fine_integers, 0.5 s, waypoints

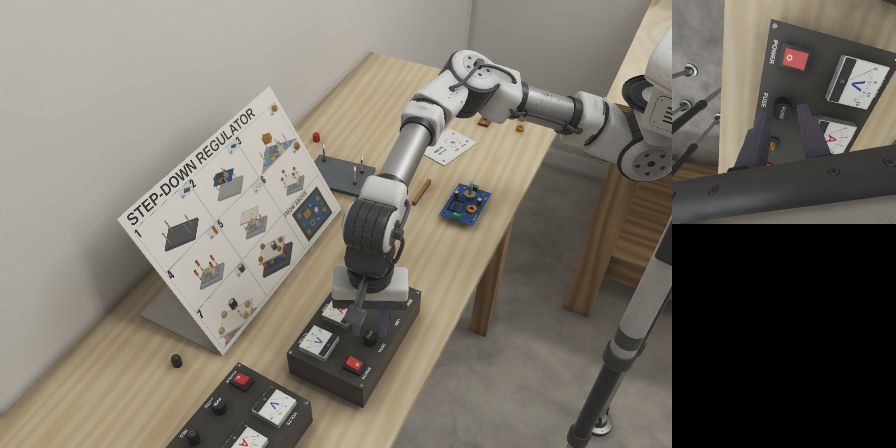R 426 566 98, 0 1 -100, 80 60 0, 30. Base. Camera 43 1054 930, 48 -53 -70, -76 -65 -4
42620,56611,9844,-13965,-28088,-120,2977,0,0,0

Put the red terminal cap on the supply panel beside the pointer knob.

50701,47805,11225,-5610,-30907,-58,3677,-9,10,0
